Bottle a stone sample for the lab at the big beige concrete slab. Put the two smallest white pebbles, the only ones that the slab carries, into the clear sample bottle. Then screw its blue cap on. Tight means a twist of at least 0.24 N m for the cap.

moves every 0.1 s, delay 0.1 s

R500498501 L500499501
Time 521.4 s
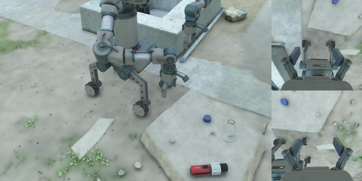C540 R533742539500600500445500417096e452683548 L571730633500600500445500416096e604682706

B500500498
B499502492
B499504484
L499498501 B499505475
B498506468
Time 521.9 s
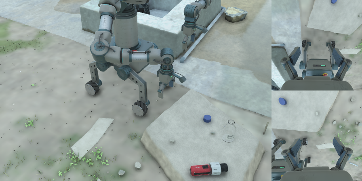C540 R526742537500600500441500419096e446683550 L569730630500600500442500419096e605682701

B497508461
B497510453
B497511446
B497512440
B496513435
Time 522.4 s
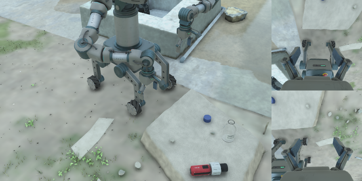C540 R500742535500600500427500431096e424683563 L559730619500600500428500431096e607682682

B496515429
B496516427
B496516422
R500498501 B495516421
B495517419
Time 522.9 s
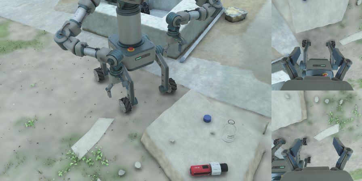C540 R459742542500600500411500455096e394683590 L539730605500600500411500454096e603682652

B496517417
B496517418
B495517417
B495517419
B496516423
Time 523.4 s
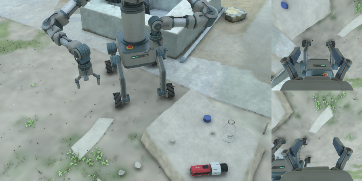C540 R418742562501600500401501484096e371683628 L514730597500600500401500484096e589682622

B496516425
B496514430
B496513434
B497513439
B497512446
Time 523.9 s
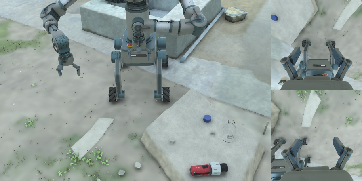C540 R390742588501600500401501511096e362683664 L492730597500600500401500510096e571682601

B497510452
B498508459
B498507466
B498505474
B499504482
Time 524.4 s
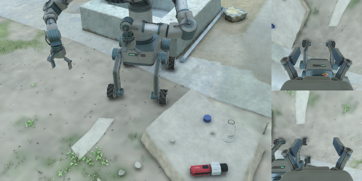C540 R378742605501600500403501525096e361683684 L480730599500600500403500525096e559682592

B500502490
B500502494
B502506487
B506513473
B509521458
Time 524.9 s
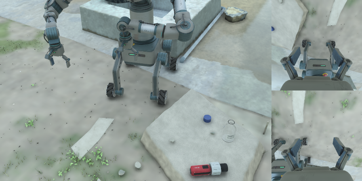C540 R374742611501600500405501531096e362683691 L476730599500600500405500530096e555682587

B512527445
B514531436
B515533431
B515534429
B515532430
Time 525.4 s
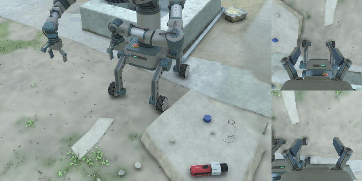C540 R368742631500600500415500552096e375683711 L464730595500600500415500552096e537682565

B514530435
B512526445
B509520458
B506513472
B503506486
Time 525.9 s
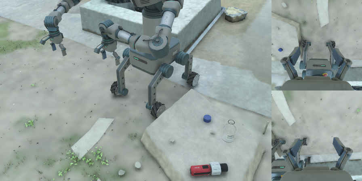C540 R365742647500600500426500568096e387683726 L453730594500600500426500567096e519682551

hold
hold
hold
hold
hold
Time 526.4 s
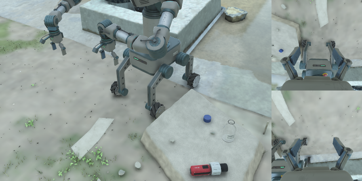C540 R365742648500600500427501568096e387683726 L452730595500600500426500568096e518682551

L507504496500498500497
L514511491500496500490
L524520484499494500500
L531527478499492500489
L536533475499490500500
